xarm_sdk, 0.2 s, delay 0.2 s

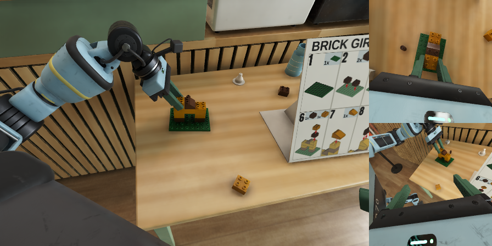R 382 -114 275, 20 79 -57, 97 -25 -1, 110. L 553 209 82, 24 -47 -85, -91 -42 -2, 31. Base. Camera 211 32 436, 59 27 -76, 42 -91 0
right.set_servo_cartesian([381.8, -114.3, 274.9, -179.4, -55.0, 75.3])
right.set_gripper_position(850)
left.set_servo_cartesian([553.4, 208.9, 81.6, -178.9, -32.0, -65.5])
left.set_gripper_position(238)
base.move(0.0, 0.0, 0.0)

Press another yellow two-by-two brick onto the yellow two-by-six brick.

right.set_servo_cartesian([382.1, -113.9, 274.8, -179.4, -55.0, 75.2])
left.set_servo_cartesian([552.2, 209.2, 69.7, -179.4, -30.4, -65.2])
left.set_gripper_position(0)
base.move(0.0, -0.1, 0.0)
